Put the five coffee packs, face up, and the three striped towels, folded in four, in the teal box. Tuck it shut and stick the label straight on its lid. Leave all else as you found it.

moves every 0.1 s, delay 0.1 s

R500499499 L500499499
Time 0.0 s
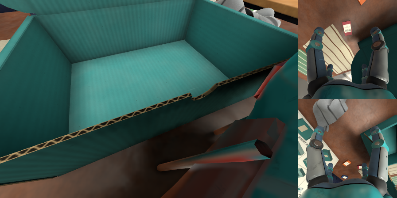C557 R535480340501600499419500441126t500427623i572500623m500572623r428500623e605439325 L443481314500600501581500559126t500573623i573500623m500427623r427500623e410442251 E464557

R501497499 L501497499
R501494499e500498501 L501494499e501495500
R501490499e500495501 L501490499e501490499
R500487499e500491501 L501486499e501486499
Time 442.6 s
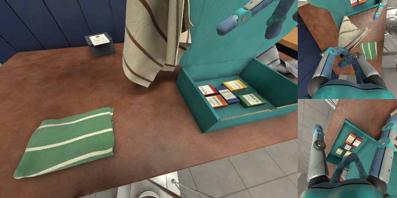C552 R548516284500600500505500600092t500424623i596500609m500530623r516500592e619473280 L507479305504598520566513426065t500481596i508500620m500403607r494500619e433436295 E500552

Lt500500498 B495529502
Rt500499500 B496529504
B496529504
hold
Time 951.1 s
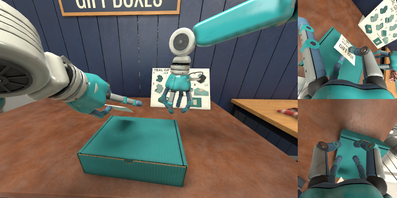C522 R526547333500600501439501421045t500471623i529500623m500530623r471500623e585471294 L473532316511560579508420559013t500512623i595500610m500486623r406500611e406537263 E500522

R506498497500505500500 L514500497501498500500
R506498497500505500500 L514501496501498500500m500500501
R506498497500505500500 L514501496501498500500
R506498496500505500500 L514501496501498500500e516505500
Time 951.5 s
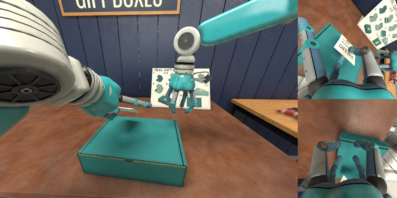C522 R529546332500600501433501425045t500471623i529500623m500530623r471500623e587471293 L479533315508559581506419558013t500512623i595500610m500486624r406500611e412538265 E500522

R506498496500505500500 L514501496500498500500
R506498497500505500500 L514502497500498500500
R506498497500505501500 L514501497501498499500
R505498497500505500500 L513502497501498499500m500500499
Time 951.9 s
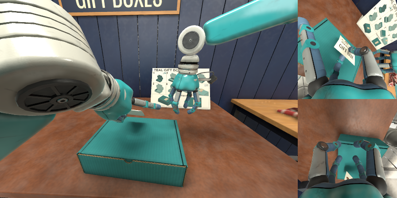C522 R532546331500600501428500431045t500471623i529500623m500530623r471500623e591470292 L485534314506558581504419558013t500512623i595500610m500486624r406500611e419540265 E500522

R505498496500506500500 L514502497501498500500
R505498496500505500500 L513502497501498500500
R505499497500504500500 L512501497500498500500
R503499498500504500500 L510501498500498500500
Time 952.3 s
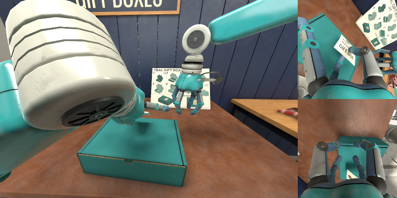C522 R534546329500600501423500437045t500471623i529500623m500530623r471500623e593469292 L491536313503557582502418557013t500512623i595500610m500486623r406500611e425540266 E500522

R502499498e501495499 L508500498
R502499498500502500500e499495500 L505500498
Re500499500 L503499499
R500498499
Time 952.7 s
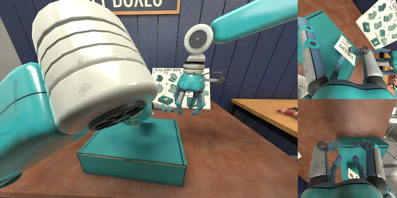C522 R534546329500600501421500439045t500471623i529500623m500530623r471500623e593468291 L493536313503557582501418557013t500512623i595500610m500486623r406500611e428540266 E500522

hold
Lm500500501
hold
L499500499
